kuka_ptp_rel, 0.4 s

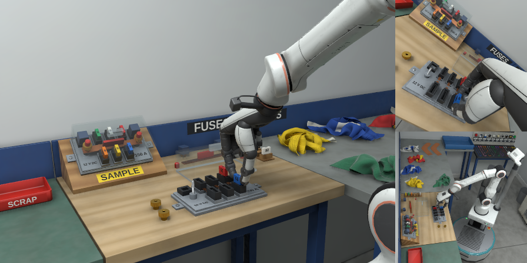R joints 58 -13 135 0 26 -15, 330 -370 64, 0 1 -100, 59 -81 -1, 13, tips 22 42 176, 22 88 178, 10 64 89, -14 60 80, -31 59 73. Torso joints 402. Base. Camera 310 536 415, 12 -96 -26, -99 -12 -2

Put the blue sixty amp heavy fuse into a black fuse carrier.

PTP_REL {A1 0.06, A2 -1.44, A3 -1.89, A4 -2.31, A5 3.84, A6 0.69}
GRIP(18.1)
SET_thumb({thumb_x -0.2, thumb_y -7.0, thumb_z 0.6})
SET_index({index_x -0.2, index_y 7.1, index_z 0.7})
SET_ring({ring_x 0.3, ring_y -0.4, ring_z 0.9})
